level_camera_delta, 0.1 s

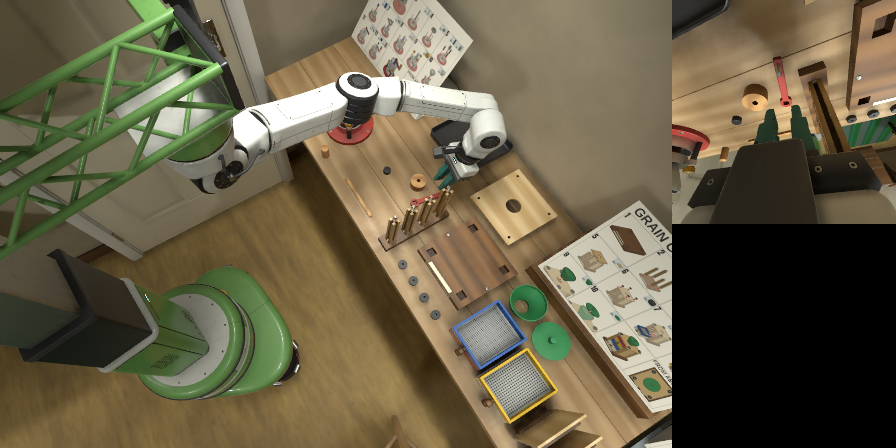R 255 1099 557, -33 94 -12, 34 0 -94, 21. Base. Camera 1203, -4 93 37, 100 4 0

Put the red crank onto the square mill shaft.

R500530500500500499500 B500500500
